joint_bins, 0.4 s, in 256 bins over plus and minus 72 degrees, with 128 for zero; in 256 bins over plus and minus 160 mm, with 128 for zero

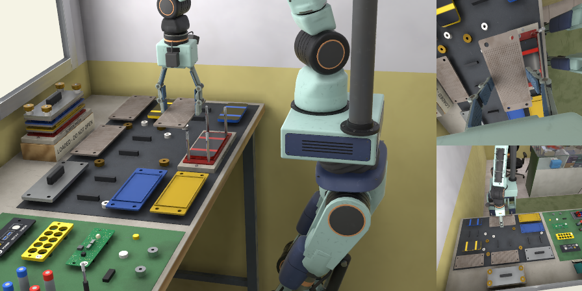R joints -33 16 -37 125 14 42 -105, 408 -6 129, 1 0 -100, -100 -2 -1, 83. Torso joints 393. Base. Camera -194 1584 776, 27 -87 -41, -96 -28 -5

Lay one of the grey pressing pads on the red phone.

122 111 125 147 114 122 140 136 128 128 128 128
